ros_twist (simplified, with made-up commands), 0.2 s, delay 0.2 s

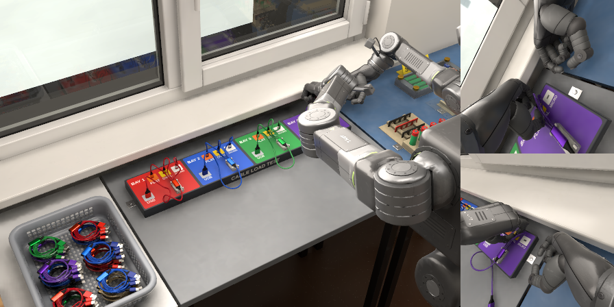R 617 -179 47, -49 55 -68, 87 30 -39, 9, tips 18 30 106, 17 64 108, 6 43 74, -10 40 66, -21 39 59. L 654 -80 35, 13 19 -97, -91 41 -4, 0, tips 18 -34 106, 19 -55 107, 6 -43 73, -10 -40 65, -21 -39 58. Base. Camera -462 888 1160, 64 -38 -67, -51 -86 0

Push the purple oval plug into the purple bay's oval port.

right_twist: {linear: {x: 0.002, y: 0.000, z: -0.001}, angular: {x: 0.00, y: 0.00, z: 0.00}}
right_gripper: {position: 0.009}
right_thumb: {thumb_x: 0.000, thumb_y: 0.000, thumb_z: 0.000}
right_index: {index_x: 0.000, index_y: 0.000, index_z: 0.000}
right_middle: {middle_x: 0.000, middle_y: 0.000, middle_z: 0.000}
right_ring: {ring_x: 0.000, ring_y: 0.000, ring_z: 0.000}
right_little: {little_x: 0.000, little_y: 0.000, little_z: 0.000}
left_twist: {linear: {x: -0.001, y: 0.000, z: -0.003}, angular: {x: 0.00, y: 0.00, z: 0.00}}
left_gripper: {position: 0.000}
left_thumb: {thumb_x: 0.000, thumb_y: 0.000, thumb_z: 0.000}
left_index: {index_x: 0.000, index_y: 0.000, index_z: 0.000}
left_middle: {middle_x: 0.000, middle_y: 0.000, middle_z: -0.007}
left_ring: {ring_x: 0.000, ring_y: 0.000, ring_z: -0.007}
left_little: {little_x: 0.003, little_y: -0.005, little_z: -0.007}
cmd_vel: {linear: {x: 0.000, y: 0.000}, angular: {z: 0.00}}
